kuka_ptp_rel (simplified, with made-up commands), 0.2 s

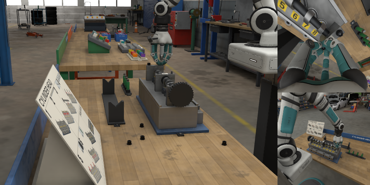R joints 30 19 119 0 41 70, 452 -228 190, 1 0 -100, -18 -98 0, 11, tips 0 -13 146, 8 -11 145, 13 1 144, 2 14 145, -14 5 145. Torso joints 733. Base. Camera 825 1316 466, -16 -95 -26, -99 17 1

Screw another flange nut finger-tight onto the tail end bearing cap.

PTP_REL {A1 -0.01, A2 -0.01, A3 -0.10, A4 -0.01, A5 0.13, A6 0.01}
GRIP(9.3)
SET_thumb({thumb_x 0.0, thumb_y -1.1, thumb_z -0.2})
SET_index({index_x 1.2, index_y -0.8, index_z 0.1})
SET_middle({middle_x 0.9, middle_y 1.2, middle_z 0.2})
SET_ring({ring_x -0.5, ring_y 1.0, ring_z 0.4})
SET_little({little_x -1.4, little_y -0.9, little_z 0.1})
